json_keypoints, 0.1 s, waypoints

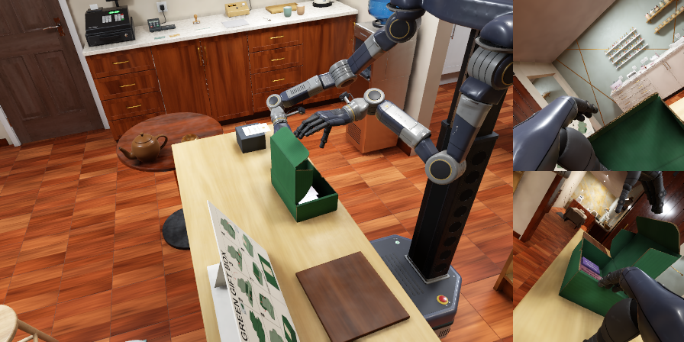R 499 -217 63, 5 40 -91, 8 91 41, 96, tips 15 -12 123, 21 100 126, 4 107 125, -12 107 122, -28 104 102. L 496 -21 260, 63 6 -78, -77 -8 -63, 96, tips 15 13 123, 21 -106 124, 4 -106 125, -13 -107 121, -28 -104 102. Base. Camera 893 949 914, -17 -79 -60, -96 26 -7
{"right": {"points": [493.7, -265.7, 173.1, 494.4, -270.2, 39.9, 504.0, -164.6, 86.9], "thumb": [15.4, -12.0, 123.1], "index": [20.9, 100.2, 125.7], "middle": [4.0, 106.5, 125.2], "ring": [-12.5, 106.8, 121.5], "little": [-27.7, 104.1, 102.4]}, "left": {"points": [420.1, -27.8, 352.9, 450.7, -25.5, 223.2, 540.3, -16.8, 296.4], "thumb": [14.7, 12.7, 122.8], "index": [21.0, -106.0, 124.0], "middle": [3.9, -106.4, 124.9], "ring": [-12.6, -106.7, 121.5], "little": [-28.3, -104.4, 102.0]}, "base": [0.0, 0.0, 0.000]}

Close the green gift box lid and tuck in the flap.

{"right": {"points": [493.7, -264.0, 165.6, 493.2, -268.0, 34.6, 503.5, -170.6, 74.2], "thumb": [15.0, -11.5, 123.0], "index": [20.9, 92.3, 127.6], "middle": [4.8, 94.9, 127.1], "ring": [-12.5, 106.9, 121.3], "little": [-27.6, 104.2, 102.8]}, "left": {"points": [484.2, -37.3, 368.5, 466.0, -39.0, 236.5, 575.9, -28.8, 272.2], "thumb": [14.8, 12.1, 122.5], "index": [20.9, -107.5, 123.4], "middle": [3.8, -106.2, 124.9], "ring": [-12.5, -106.8, 121.2], "little": [-28.3, -104.8, 102.6]}, "base": [0.3, 0.0, 0.001]}
